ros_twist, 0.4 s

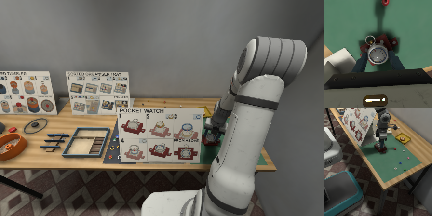R 449 -162 48, 0 0 -100, -44 -90 0, 55. Base. Camera 6 146 716, 72 -3 -69, -5 -100 0

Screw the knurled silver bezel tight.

twist: {linear: {x: 0.000, y: 0.001, z: 0.000}, angular: {x: 0.00, y: -0.01, z: -0.02}}
gripper: {position: 0.070}
cmd_vel: {linear: {x: 0.000, y: 0.000}, angular: {z: 0.000}}
